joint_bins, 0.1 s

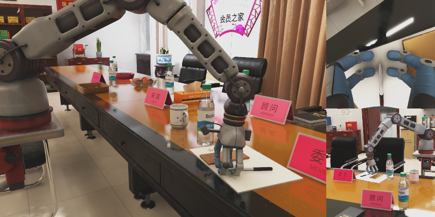R joints 39 60 78 -1 48 -100, 776 -410 3, -9 5 -99, 48 88 0, 22, tips 18 -19 131, 18 19 130, -18 19 130, -18 -19 130. Torso joints 405. Camera 275 -944 373, 47 85 -24, 87 -49 -1

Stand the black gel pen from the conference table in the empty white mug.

128 127 128 128 128 128 44 128 128 128 128 128 128 128 128 128 128 128 128 128
